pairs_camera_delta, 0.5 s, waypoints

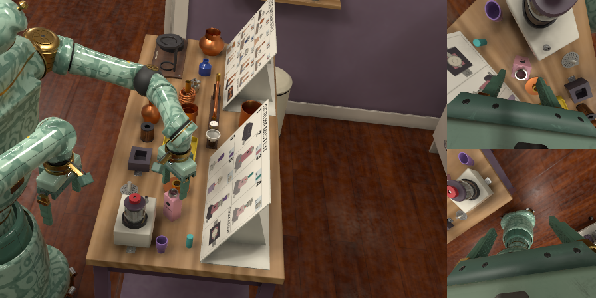R -381 127 1405, -11 74 66, -37 59 -72, 110. L -137 105 1657, -12 74 66, -67 -55 50, 65. Base. Camera 2066, 11 -74 -66

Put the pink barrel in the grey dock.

R: position x=+0 y=+0 z=+0 | L: position x=-4 y=+36 z=+31 rotation rx=+0.3 ry=-1.9 rz=-1.6 | base forward=+0 left=+0 turn_left=+0.0
